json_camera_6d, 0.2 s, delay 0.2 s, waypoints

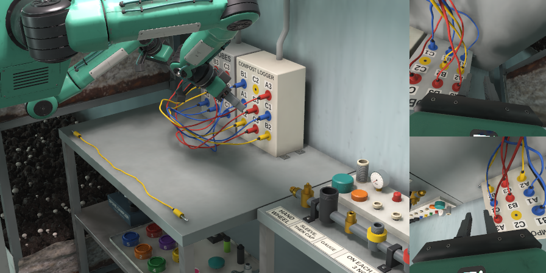R 96 -92 1943, 70 54 46, -26 -40 88, 28. L -114 -219 2242, 40 48 78, -78 -26 56, 29. Base. Camera 1800, -3 -91 -42
{"right": {"position": [0.096, -0.092, 1.943], "rotation": [-0.660, 0.738, 0.138, -0.261, -0.398, 0.879], "gripper": 0.028}, "left": {"position": [-0.114, -0.219, 2.242], "rotation": [-0.477, 0.835, -0.275, -0.784, -0.263, 0.562], "gripper": 0.029}, "base": [0.000, 0.000, 0.000]}

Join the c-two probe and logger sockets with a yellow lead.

{"right": {"position": [0.042, -0.032, 1.893], "rotation": [-0.688, 0.644, 0.334, 0.052, -0.415, 0.908], "gripper": 0.028}, "left": {"position": [-0.200, -0.177, 2.230], "rotation": [-0.266, 0.894, -0.360, -0.938, -0.154, 0.310], "gripper": 0.029}, "base": [0.000, 0.000, 0.000]}
